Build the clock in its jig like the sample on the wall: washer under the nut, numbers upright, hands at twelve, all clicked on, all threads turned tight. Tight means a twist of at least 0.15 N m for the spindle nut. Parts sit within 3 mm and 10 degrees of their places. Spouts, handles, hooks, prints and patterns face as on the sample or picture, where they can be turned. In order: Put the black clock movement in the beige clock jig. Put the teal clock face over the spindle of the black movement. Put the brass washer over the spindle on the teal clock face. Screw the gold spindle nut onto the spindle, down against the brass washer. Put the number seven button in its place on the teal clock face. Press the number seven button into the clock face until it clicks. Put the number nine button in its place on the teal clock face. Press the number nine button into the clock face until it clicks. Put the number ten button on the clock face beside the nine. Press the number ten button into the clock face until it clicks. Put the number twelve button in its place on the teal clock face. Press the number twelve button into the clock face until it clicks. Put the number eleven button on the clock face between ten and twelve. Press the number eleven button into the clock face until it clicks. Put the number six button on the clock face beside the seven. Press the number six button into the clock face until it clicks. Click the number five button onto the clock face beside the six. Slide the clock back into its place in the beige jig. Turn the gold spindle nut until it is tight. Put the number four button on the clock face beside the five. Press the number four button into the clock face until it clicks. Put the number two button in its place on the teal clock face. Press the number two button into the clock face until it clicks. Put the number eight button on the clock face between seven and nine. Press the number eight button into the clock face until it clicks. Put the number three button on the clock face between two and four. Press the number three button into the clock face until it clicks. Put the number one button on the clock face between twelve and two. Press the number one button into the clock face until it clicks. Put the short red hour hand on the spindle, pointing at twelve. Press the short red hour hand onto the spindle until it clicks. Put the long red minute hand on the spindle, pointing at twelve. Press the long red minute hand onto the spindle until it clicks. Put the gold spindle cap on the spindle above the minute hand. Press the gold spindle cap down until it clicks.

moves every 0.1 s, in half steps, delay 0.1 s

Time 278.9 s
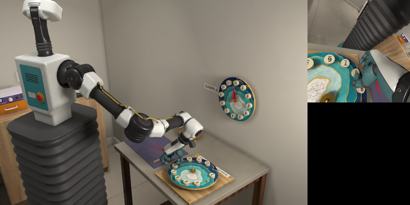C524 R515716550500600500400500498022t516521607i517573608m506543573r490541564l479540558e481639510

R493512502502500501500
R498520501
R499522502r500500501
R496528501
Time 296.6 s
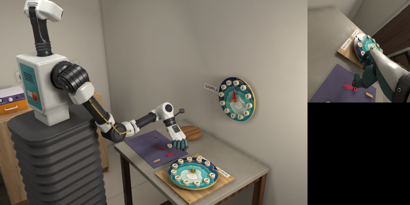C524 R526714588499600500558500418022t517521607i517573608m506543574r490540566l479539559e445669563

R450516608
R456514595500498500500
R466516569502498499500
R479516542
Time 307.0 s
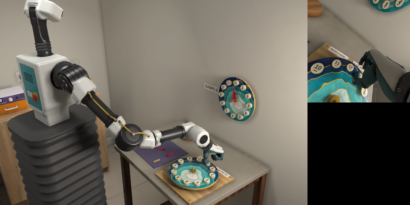C524 R562712551500600500587500549012t517527606i518565607m506543574r490540566l478539559e467653510

R423502554500558500500
R417502558500564500500
R412502563500570500500
R404504567500574500500
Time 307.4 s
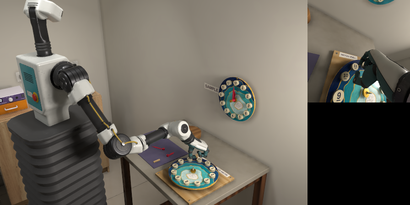C524 R546713562500600500600500509012t517528607i518567608m506544575r490540566l478539559e454665515

R402504568500576500500
R402506568499576502500
R404508569499576502500
R409514566499572502500
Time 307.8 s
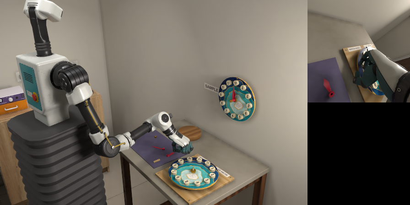C524 R527715575500600501591500457012t517528607i518567608m506544575r490540566l478539559e439675538

R417520558498564501500
R433522547498550501500
R455524532499534502500
R476518518500518500500
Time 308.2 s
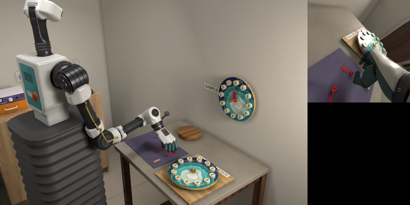C524 R514719585501600500570500428012t517528607i518567608m506544575r490540566l478539559e431675555

hold
R495500503
R498498501
hold
hold
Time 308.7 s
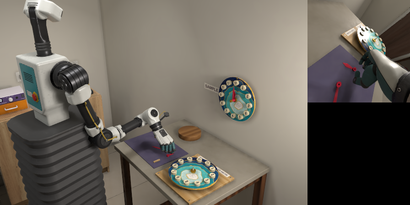C524 R512721586501600500568500426012t517528607i518567608m506544575r490540566l478539559e430675556

hold
hold
R501498498
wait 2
R498496501
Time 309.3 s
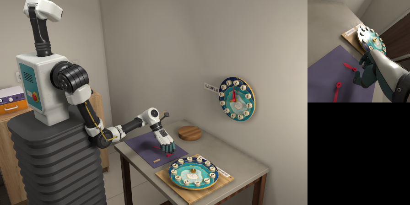C524 R513721586501600500568500426012t517528607i518567608m506544575r490540566l478539559e431675556

hold
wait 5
R498514501499500502500
R498530501
R498538499
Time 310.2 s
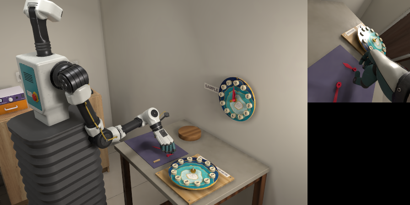C524 R513723586500600500568500426012t517528607i518567608m506544575r490540566l478539559e431675556

R500534500
R498520499
R498506501
hold
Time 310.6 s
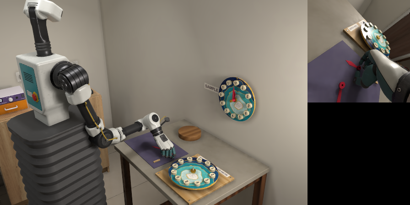C524 R513728586500600500568500426012t517528607i518566607m506544575r490540566l478539559e431675556

Rt500499500
Ri499500501
Rt500505500i500496501
Rt500505500
Ri500495501
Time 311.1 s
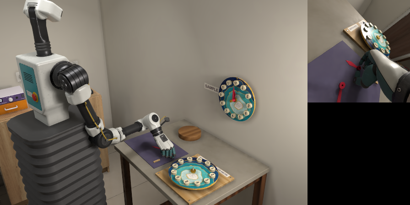C524 R513728586500600500568500426009t517531607i517565608m506544575r490540566l478539559e431675556

Ri500495500
Rt500501500i500495500
Rt500497500i500495500
Rt500496500i500495500
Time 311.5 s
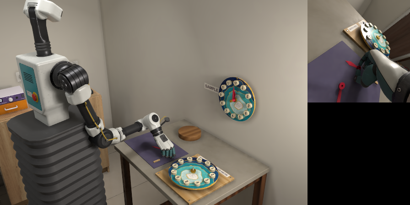C524 R513728585500600500568500426005t517532607i518561608m506544575r490540566l478539559e431675556

hold
Ri500495500
Ri500495500
hold
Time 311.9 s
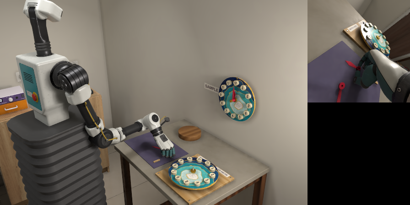C524 R513728585500600500568500426007t517529606i518557608m507544575r490540566l478539559e431675556

Ri500495500
hold
Ri500495500
Rt500503499i500498499m500500499r500500499
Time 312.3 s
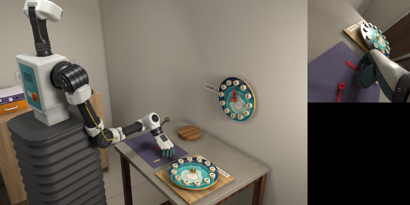C524 R513728585500600500567500426006t517529607i519555608m507544575r490540566l478539559e431675556

Rt501506498i501496497m500500497r500500497l501501498
Rt501508497i501494496l501501497
Rm500500497r500500497
R498492501i502492496m500500497r500500497l501501498
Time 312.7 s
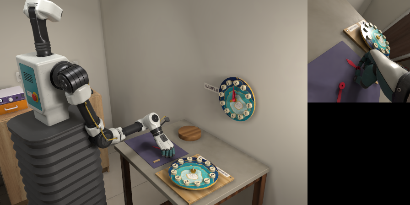C524 R513728586500600500568500426002t518533606i519556608m507544572r490540563l479540557e431675556

R499478498m500500497r500500497l501500498
R508458486500502500500m500500497r500500497l500500498
R521442465500504500500
R535438442500506500500t499504497m500500497r500500497l500500498
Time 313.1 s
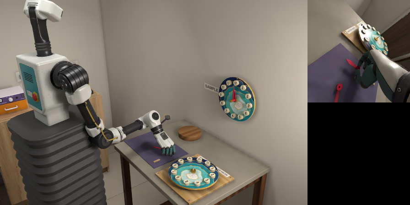C524 R515722583500600500567500425002t519533607i520556608m507544568r490540560l479540554e433675554

R547440420500508500500
R553448408500508500500m500500497r500501498l500501498
R556458404500508500500
R559466401498510499500m500500497r500501499l500501499
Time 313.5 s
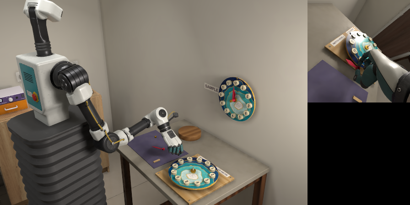C524 R525712565500600501563501422002t519533607i520556608m507544565r490540558l478541552e443673539

R562470400498510499500
R558474405500508500500m500501498r499501499l500501499
R552478413500508500500
R540488431500506500500
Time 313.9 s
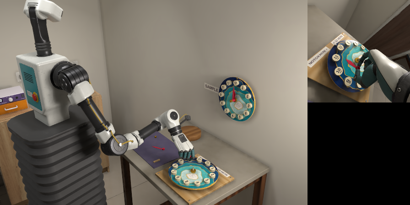C524 R537707546500600500558501418002t519533607i520556608m507545563r490541557l478542551e454667523

R527504454500504500500r500501499
R513510477498502499500
R503506490498502499500
hold
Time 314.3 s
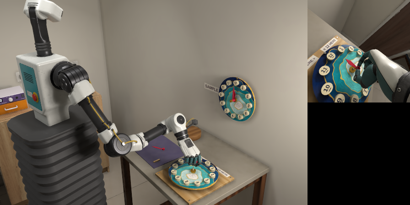C524 R541709539499600500556500417003t519533607i520556608m507545562r490542556l478542551e457664519

hold
hold
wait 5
R500500500500492500500
R502502499500484500500
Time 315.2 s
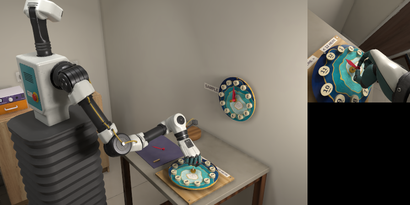C524 R541709539500600500557500418003t519533607i520556608m507545562r490542556l478542551e457664519

R501504496500480500500
R501506498500482500500
R500512500
R500516500
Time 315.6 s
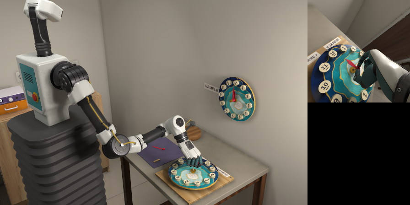C524 R542711539499600500566500425003t519533607i520556608m507545562r490542556l478542551e455664516

R499518502
R498518501
R498516501
R498514501
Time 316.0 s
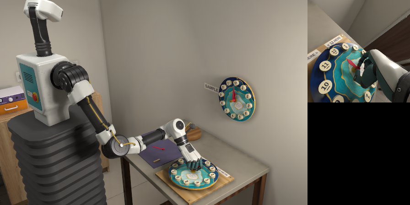C524 R542715539499600500566500425002t519533606i520556608m507545562r490542556l478542551e454665517

hold
hold
hold
hold
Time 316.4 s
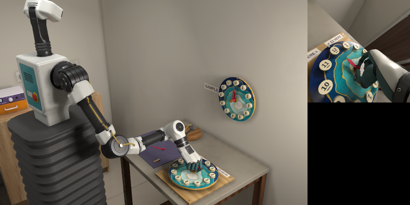C524 R542717539499600500566500425002t518533606i520557609m507545562r490542556l478542551e454665518

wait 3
R499496502
hold
hold
Rt500502499i500495498
Rt501500500i500499500
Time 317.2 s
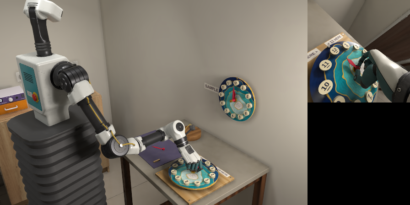C524 R542717539499600500566500425002t518533607i520557609m507545562r490542556l478542551e454665518

Rt500498500i500502500
Rt500495500i500504500
Rt499490501i499511499m500499503r500499502l500499501
Rt499491501i498511499m500499507r500497503l500500503
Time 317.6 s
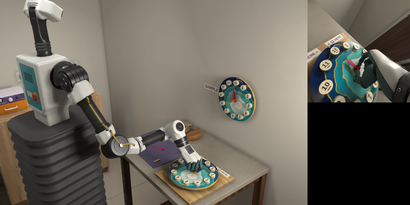C524 R542716539499600500566500425010t518528607i520561609m507545563r490542556l478542551e454665518

Rt499498500i498507499m500498507r500499506l500499503
Rt499502499m500499507r500499504l501498506
R498496501i499499500m500500505r500500503
R498492501r500500502l500500503
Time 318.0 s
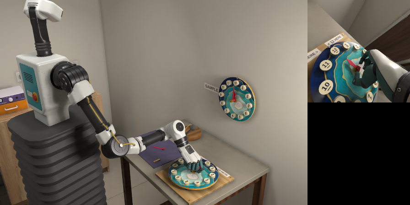C524 R542716539499600500566500425015t517526607i518568608m507543572r490540562l479539557e454665518

R498486501m500501502r500500502l500500502
R498478499r500500502
R498468499r500500502
R498458501r500500502
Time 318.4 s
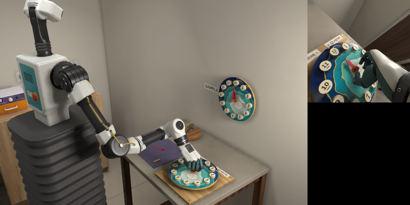C524 R542713539499600500566500425014t517526607i517568608m507544574r490540564l478539559e455664516

R499456502l501500501
R499460502
R498472501
hold
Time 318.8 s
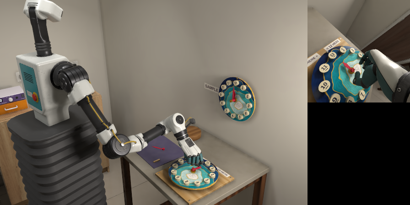C524 R542706539499600500566500425014t517526607i517568608m507544574r490540566l479539560e457663514

hold
hold
R512504510501504498500t500497500i500503500
R525516520501510498500
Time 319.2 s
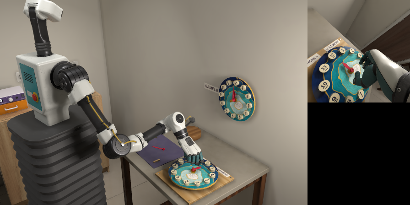C524 R542706539500600500565500424015t517526607i517568608m507544574r490540566l479539560e457663515

R534536531500514500500
R534552533500514500500
R522554525500510500500
R509546511
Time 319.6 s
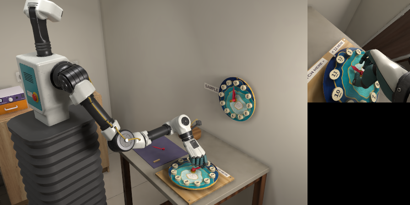C524 R549715545499600500558501419019t517524607i517571608m507544574r490540566l479539560e460664530

R499526502
hold
hold
hold
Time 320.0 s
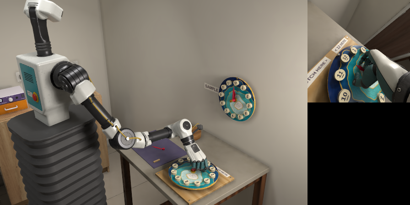C524 R549719545500600500558500419019t517524607i517571608m507544574r490540566l479539560e460665532

hold
Rt500505500i500495500
hold
Ri500495500
Ri501495500
hold
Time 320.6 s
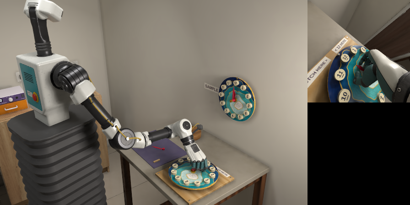C524 R549719545500600500558500419011t517528607i517565608m507544574r490540566l479539560e460665532

Rt500497500i500499500
Rt500501499i500497498l500500499
Rt501504498i501495497m500500497r500500497l500500497
Rt501507498i501493497
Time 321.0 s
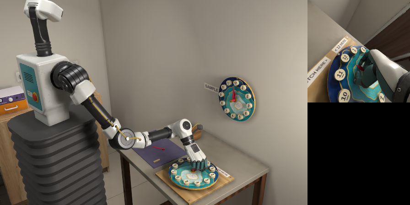C524 R549719545500600500558500419010t517528606i518562607m507544574r490540566l479539559e460665532

Rt501506498i501494498m500500497r500500497
Rt500505499m500500497r500500497l501500498
Rt500499502i499505503m499499503r500500503l500500502
Ri499507503r500501504l500500502
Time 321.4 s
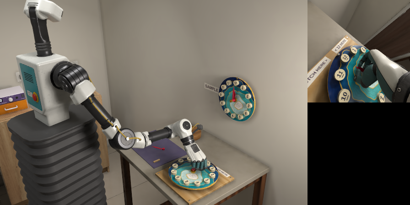C524 R549719545500600500558500419001t518534605i519557605m507544569r490540562l479539556e460665532

Ri499507503
Ri500503501m500501502l500500502
Ri500499500r500500501
Ri500498499
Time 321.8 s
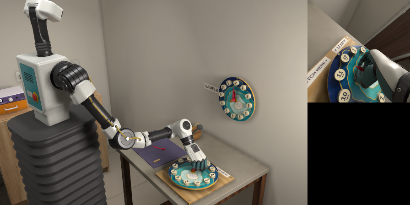C524 R549719545500600500558500419006t518532607i518563609m506543574r490540566l479539560e460665532

Rt499494500i499504499
Rt499493500i499506499
R498494499
Rr499500500
hold
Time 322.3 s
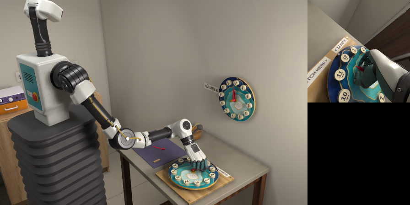C524 R549719545500600500558500419015t517525607i517568607m506544574r490540566l479539560e460665532

R498494501
R498490501
R498480501
R498468499
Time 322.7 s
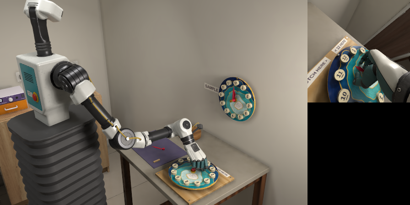C524 R549717545500600500558500419016t517525607i517569607m506544574r489540566l479539560e460664532

R498454499r501500500
R498444499
R498448499
R498460501
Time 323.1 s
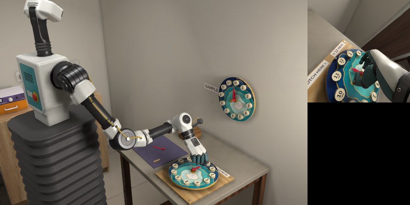C524 R549708545500600500558500419016t517525607i517569607m506544574r490540566l479539560e461663529

R498476501
hold
hold
hold
Rt500500501i500501503
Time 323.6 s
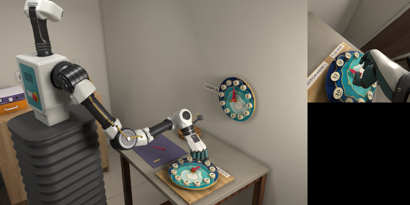C524 R549706545500600500558500419016t517525607i517569607m506544574r490540566l479539560e462663528

Rt501494508i499508511m500501511
Rt502481516i501522517m499510532
Rt502470516i503531513m499538547
Rt499471509i506527506m500559539
Rt497480501i504512501m501547519
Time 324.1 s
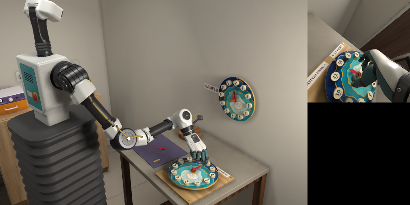C524 R549706545500600500558500419063t519502624i518596625m505563616r490540566l479539560e462663528

Rt497491498i504506499m501530503
Rt498496499m501512499
hold
Rt499508502i501496501m500495500
